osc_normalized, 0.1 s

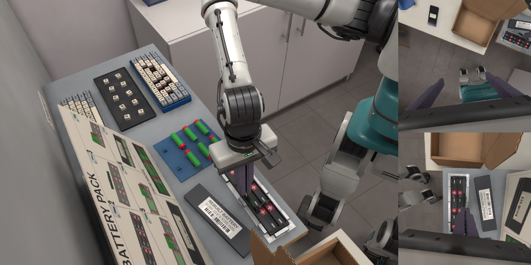R 420 -321 57, 2 6 -100, 81 -59 -1, 3. L 291 92 325, 0 0 -100, 0 -100 0, 128. Base. Camera 766 -168 719, -51 -39 -77, -52 85 -8

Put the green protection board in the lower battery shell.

[0.000, 0.020, -0.002, 0.000, -0.001, 0.048, 1.00, 0.000, 0.000, 0.000, 0.000, 0.000, 0.000, -1.00, 0.000, 0.000, 0.000]
